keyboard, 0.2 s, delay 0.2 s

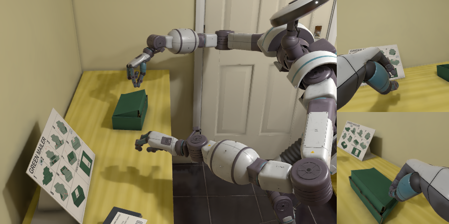R -180 951 1836, -3 93 -38, -92 -17 -34, 0, tips 21 51 153, 25 66 155, 9 54 88. L -105 975 1305, -55 69 47, 81 58 10, 20, tips 21 -38 153, 30 -78 155, 6 -78 154. Base. Camera 1902, -1 52 85, 100 1 0

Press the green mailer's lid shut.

R> a4 f1 s19 i3 q6 l1 middle 0 1 0 L> d11 r1 s46 k3 q2 j1
